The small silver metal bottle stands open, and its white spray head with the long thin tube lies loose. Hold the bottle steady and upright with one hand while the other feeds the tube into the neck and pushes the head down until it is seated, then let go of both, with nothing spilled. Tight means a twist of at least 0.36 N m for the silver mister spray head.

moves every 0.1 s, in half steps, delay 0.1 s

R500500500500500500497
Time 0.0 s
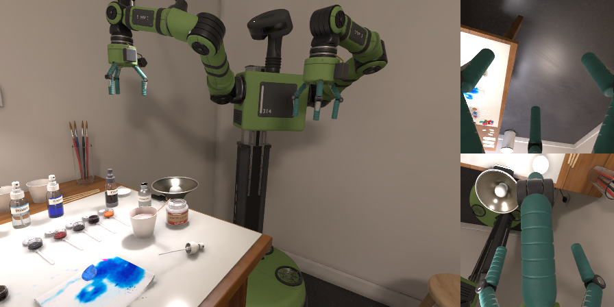C514 R416505453500600500403500477102e482462433 L555513410500600500597500523102e608466455

R501508493500492500500
R503518483500482500494
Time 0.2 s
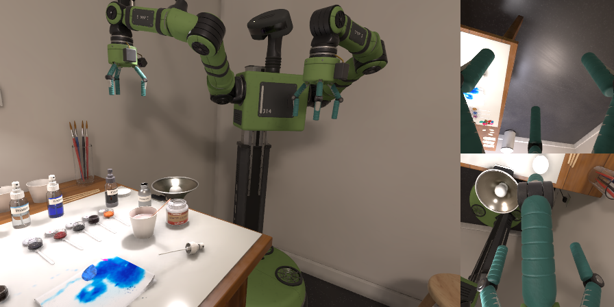C514 R416505453500600500403500477099e482462433 L555513410500600500597500523102e608466455

R507534468500466500500
R509550454501452497493
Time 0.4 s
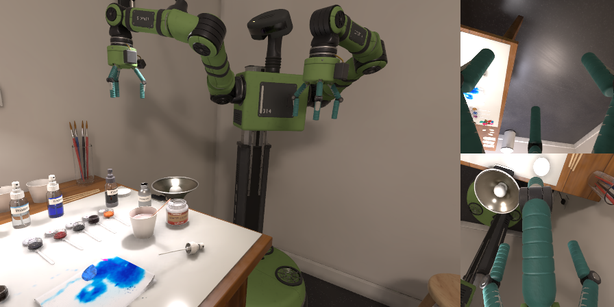C514 R417507451500600500404500471093e483462432 L555513410500600500597500523102e608466455

R513560443501440497500
R516564435501432497495
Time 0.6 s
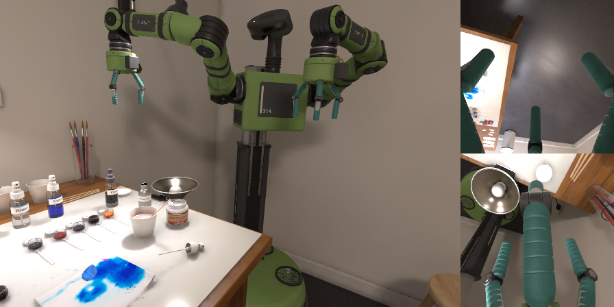C514 R417510448501600500408501460086e484463431 L555513410500600500597500523102e608466455

R523560430502428499500
R530554427502428499495
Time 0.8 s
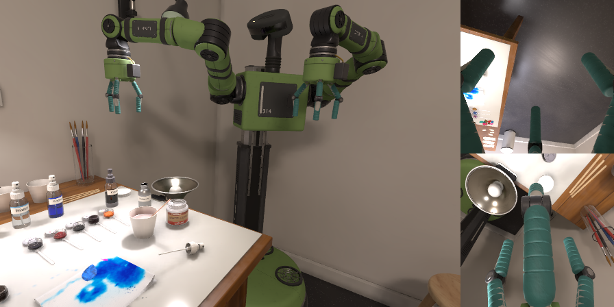C514 R419518441502600501422502437081e487465430 L555513410500600500597500523102e608466455

R537544423499428498500
R543536421499428498495
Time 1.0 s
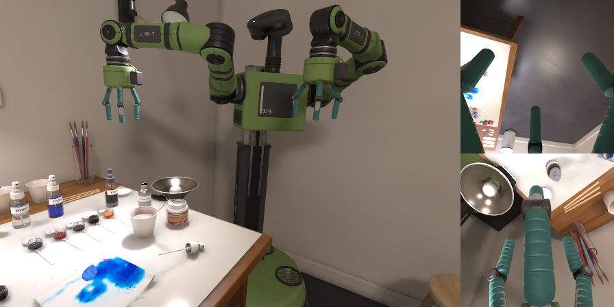C514 R422522434502600502439503421076e490468429 L555513410500600500597500523102e608466455

R544532420501428497500
R548530418501428497494
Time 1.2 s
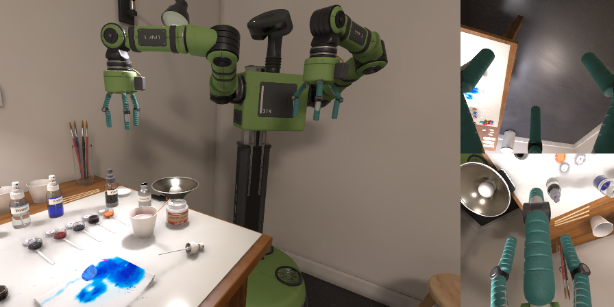C514 R426526427502600503459503409071e494469429 L555513410500600500597500523102e608466455

R548530418501430497500
R548530418499430498495
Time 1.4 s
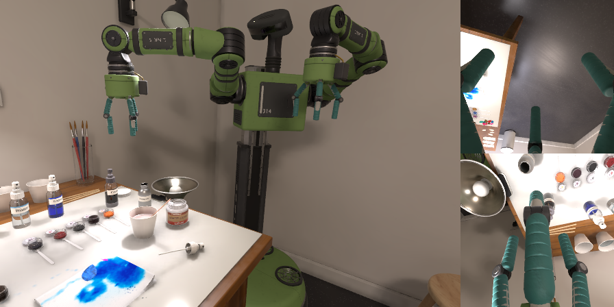C514 R429528421502600504475504403065e497470428 L555513410500600500597500523102e608466455

R549530420499428498500
R549530420499428498495
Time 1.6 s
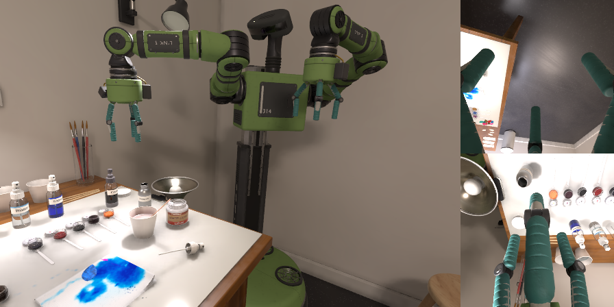C514 R435531412502600504503504400060e500472428 L555513410500600500597500523102e608466455

R550532422501428497500
R550534424501428497497e515510500
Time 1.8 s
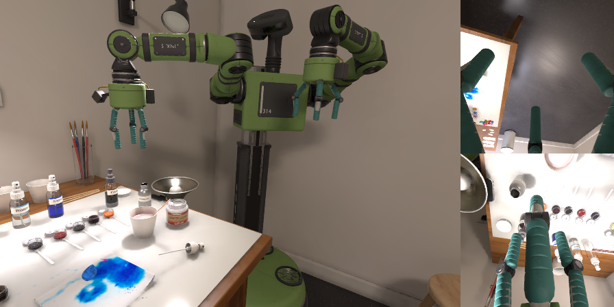C514 R438533406501600505520504402054e503473428 L555513410500600500597500523102e608466455

R553536425501428497500e513512499
R555538428499430498497e514518498
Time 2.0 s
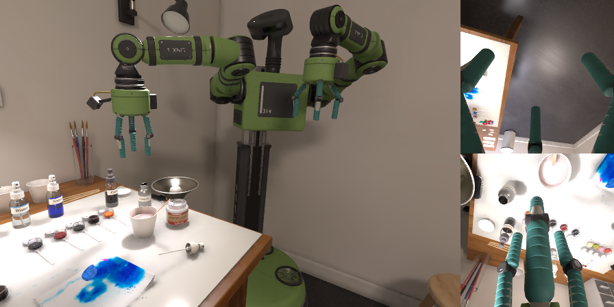C514 R444537397501600506547505412051e504475428 L555513410500600500597500523102e608466455

R557540432499430498500
R557542434499428498500
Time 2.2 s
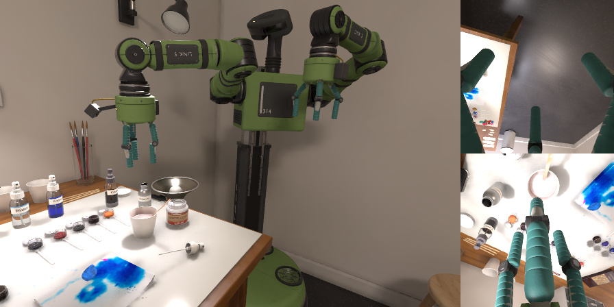C514 R448540392501600506561505421048e505476427 L555513410500600500597500523102e608466455

R560544435501428497500
R562548438501428497495
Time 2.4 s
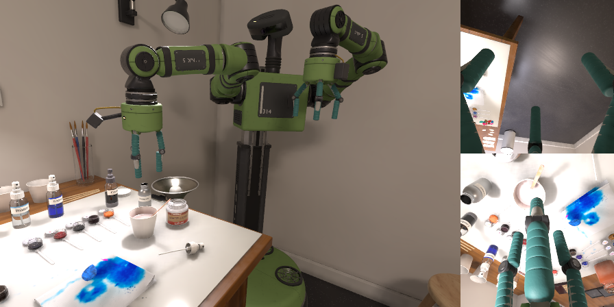C514 R453544386500600506578504437048e507479427 L555513410500600500597500523102e608466455

R561550441499430498500
R562550444499428498500
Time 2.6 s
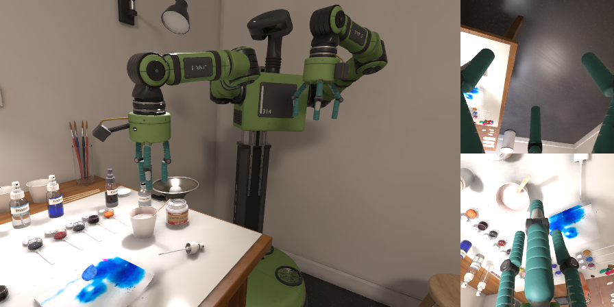C514 R460549379499600507592504462043e507482426 L555513410500600500597500523102e608466455

R561548447501432497500
R558544449501436497497
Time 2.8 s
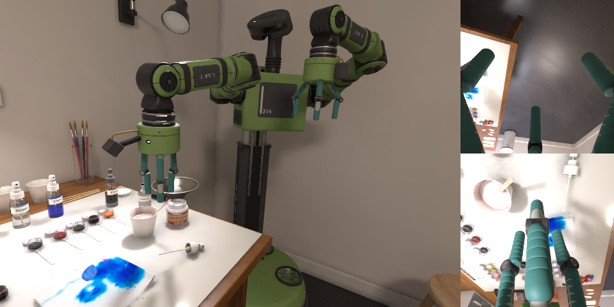C514 R465554374498600507599503484043e508485426 L555513410500600500597500523102e608466455

R549538458499448498500
R536528468499460498500
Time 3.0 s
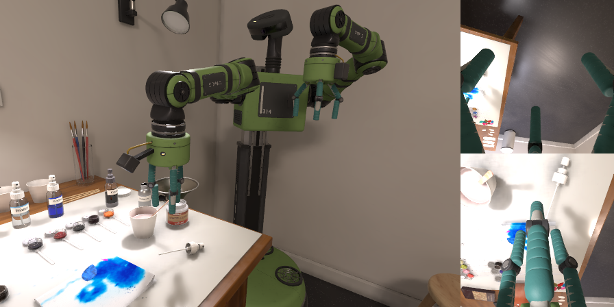C514 R471558369497600507600503503040e507488425 L555513410500600500597500523102e608466455

R521518479499476498500
R509508491499488498500
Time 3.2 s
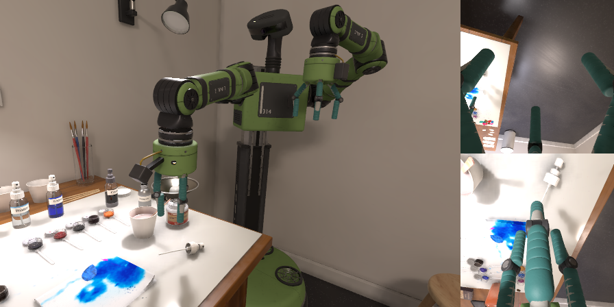C514 R474560367497600507599502515040e506491425 L555513410500600500597500523102e608466455

hold
hold
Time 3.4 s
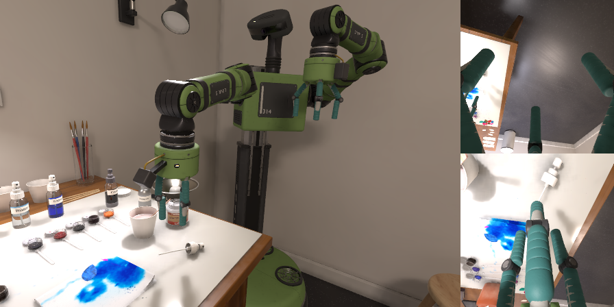C514 R474561366497600506598502518040e505492425 L555513410500600500597500523102e608466455

R500502500500500500494
R500520500
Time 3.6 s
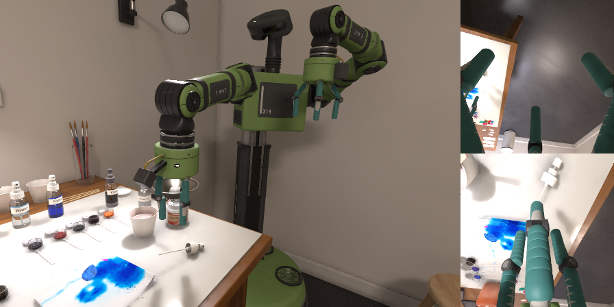C514 R474561366497600506598502518040e506492425 L555513410500600500597500523102e608466455

R498544501500500500487
R496566502
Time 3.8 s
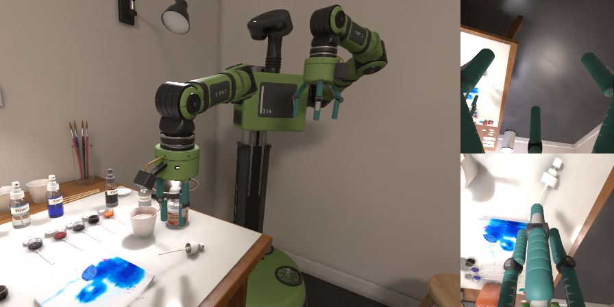C514 R475563366497600506598502518031e505492425 L556513410500600500597500523102e608466455

R496576502
R496574502
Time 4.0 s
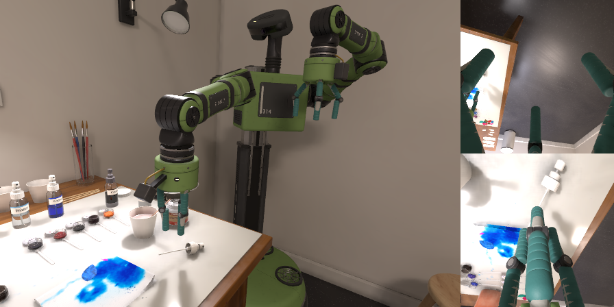C514 R474569366497600506598502519027e505496425 L555513410500600500597500523102e608466455

R496564502
R499550503
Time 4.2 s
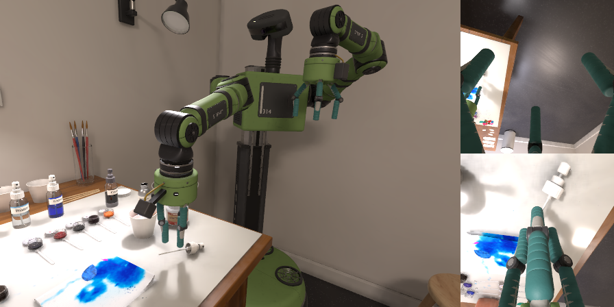C514 R474576366497600506598502518027e504500425 L555513410500600500597500523102e608466455

R499538503
hold
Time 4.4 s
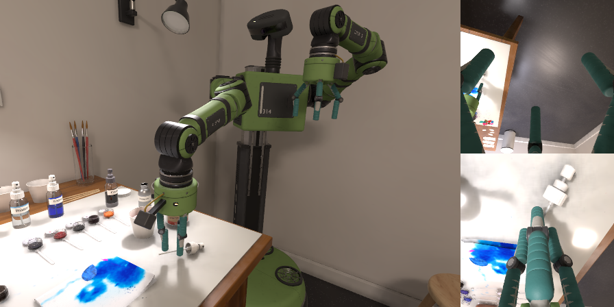C514 R474580367497600506598502518027e502503425 L555513410500600500597500523102e608466455

R498510501
hold
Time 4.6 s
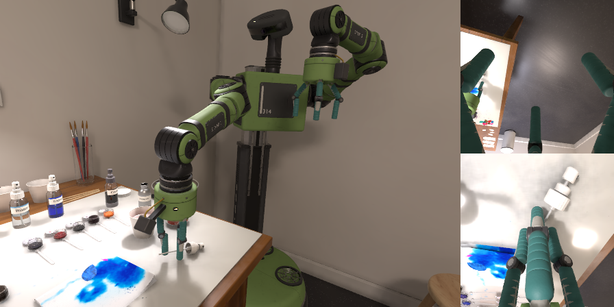C514 R474582367497600506598502518027e502504425 L555513410500600500597500523102e608466455

R500500500500500500473
hold
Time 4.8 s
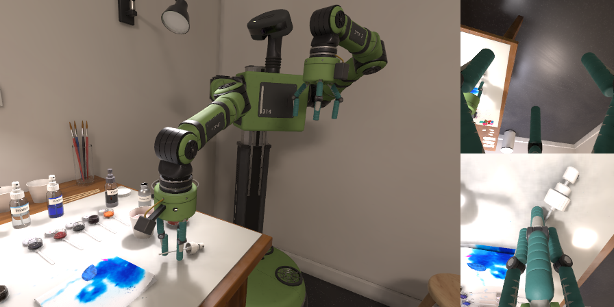C514 R474582367497600506598502518027e502505425 L555513410500600500597500523102e608466455

hold
hold
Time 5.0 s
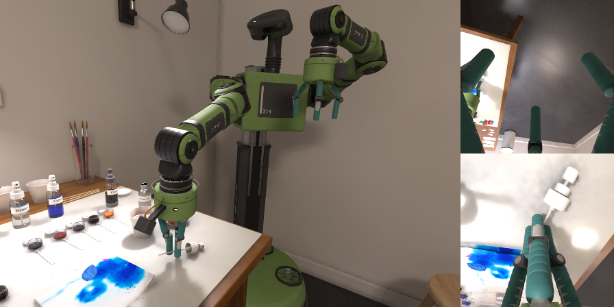C514 R474582367497600506598502518008e502505425 L555513410500600500597500523102e608466455

hold
hold
R503482496 L486512498500498513496
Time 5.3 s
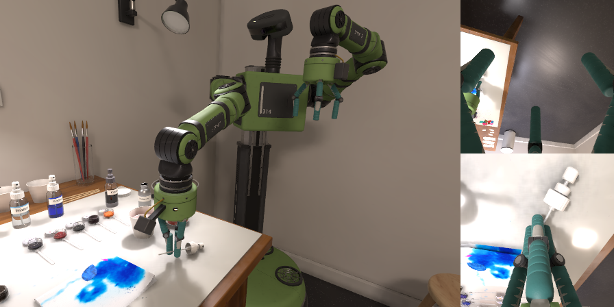C514 R474582367497600506598502518008e502505425 L555513410500600500597500523102e608466455

R506460495 L471528496499494527487
R509432491 L453548493501490544500
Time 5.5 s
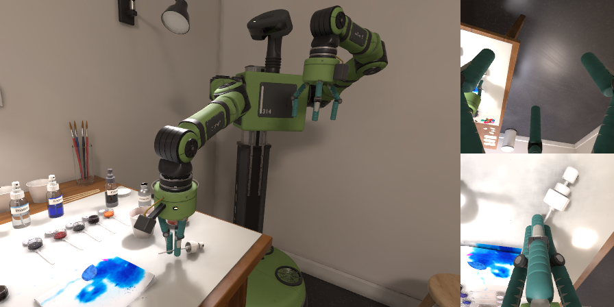C514 R474581367497600506598502518008e502504425 L554514410496600500597504524096e609467455

R512414492500502500500 L440560490501488559491
R520404504505506496500 L429568489501486568500
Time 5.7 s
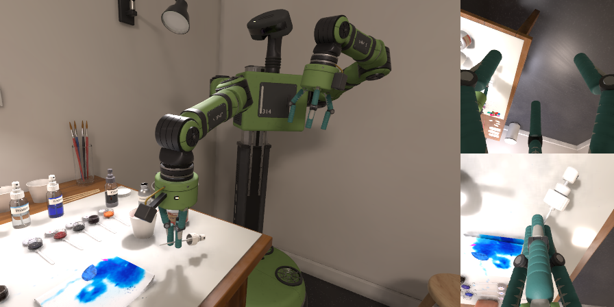C514 R475574366497600506598502518008e503501425 L549519409482598500595518527086e612471454

R527408525510512493500 L423572487500484575490e565606498
R533432557521526484500 L422574488501484577500e557618504
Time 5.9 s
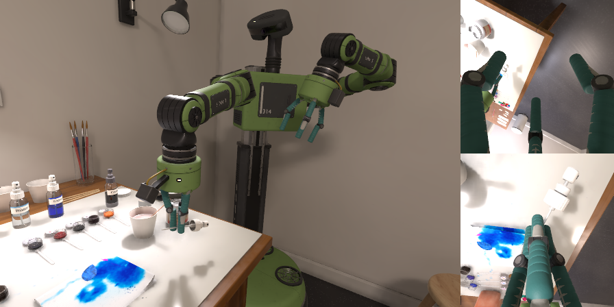C514 R476565366498600507599500516008e505496425 L543525408461592499587537531077e618479453

R539458583531540477500 L422572488499484578490e547632511
R544480603537548472500 L422572488501484577500e531648519
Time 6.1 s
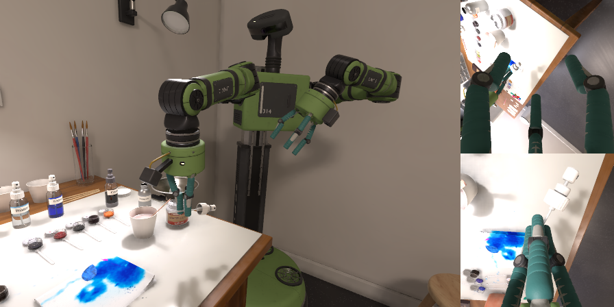C514 R479559372504599513600495507008e508491425 L536532407440580496574557535068e623489453

R546488609541548470500 L423570485501484577492e509656524
R545492607539546471500 L428568487499484573500e488660532
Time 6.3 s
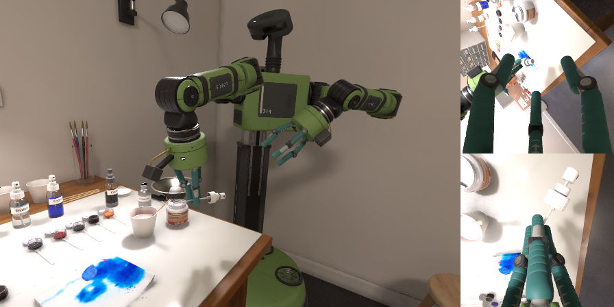C514 R483557381516596523599486491008e510488426 L528538406423564493557573538058e626502454

R541492598535542475500 L436562486498484567496e473654541
R534494577528532480500 L449550491498488554500
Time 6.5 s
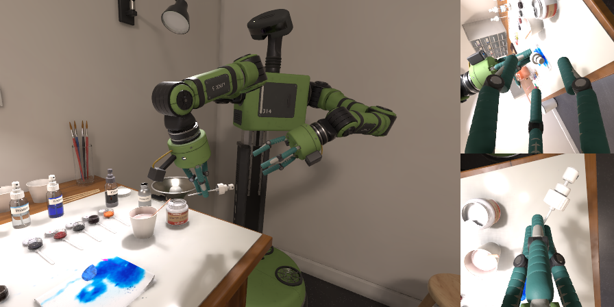C514 R488556391528591530595479475008e512486427 L522544405411545490538583541051e625516457

R523496555521522484500 L464538493499490540500
R513500532513512490500 L480522494500494524500
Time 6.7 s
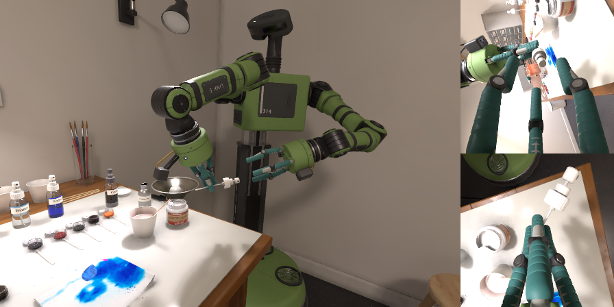C514 R491556397536587534590476464008e514485427 L517549404406530486522588542050e622528460

hold
R502502504502502499500
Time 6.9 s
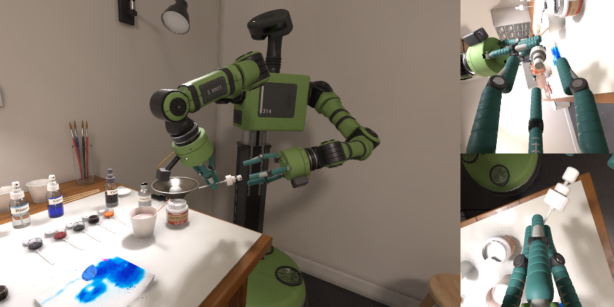C514 R492556400540584536588475460008e514484428 L516550404404524485515589542050e619535463

hold
hold
L481504498499500498492
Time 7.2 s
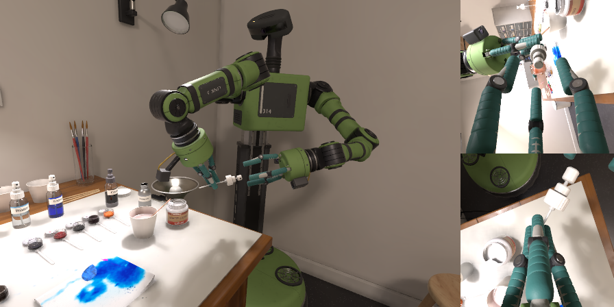C514 R492556400541584536588475460008e514484428 L516551403404523485515589542050e618536463

L463510495499500498487
L451512494
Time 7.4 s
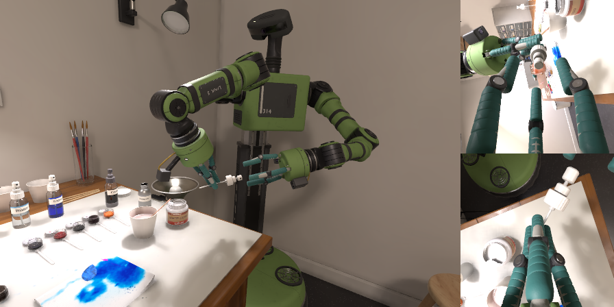C514 R492556400541584536588475460008e514484428 L515551403404523484515589542050e618536463

L453514493501500497486
L460512494
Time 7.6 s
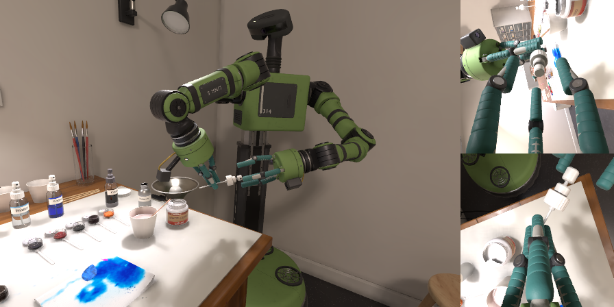C514 R492556400540584536588475460008e514484428 L510552403404524485516590542050e614536462

L467508495
L479506497
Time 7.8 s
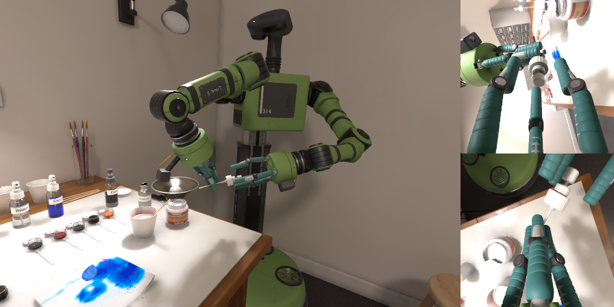C514 R492556400541584536588475460008e514484428 L506553402404525485516589542039e610536461

hold
hold
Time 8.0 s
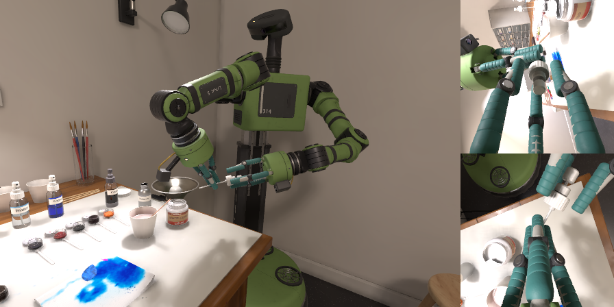C514 R492556400540584536588475460008e514484428 L504553402404525485516589542036e608536461

L500500500500500500464
hold
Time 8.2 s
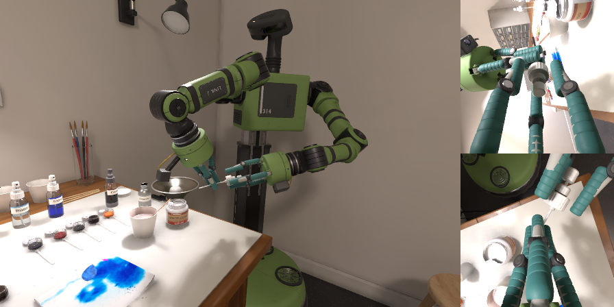C514 R492556400541584536588475460008e514484428 L504554402404525485516589542036e607536461

hold
hold
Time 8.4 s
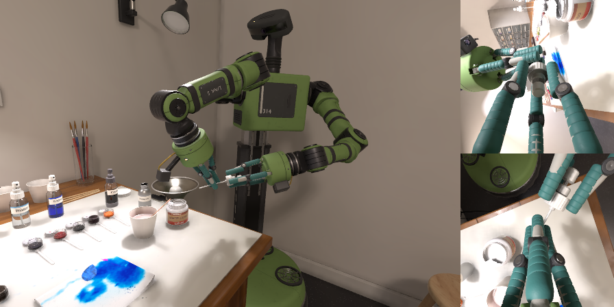C514 R492556400541584536588475460008e514484428 L504554402404525485516589542026e607536461

hold
hold
R500500500500500500521
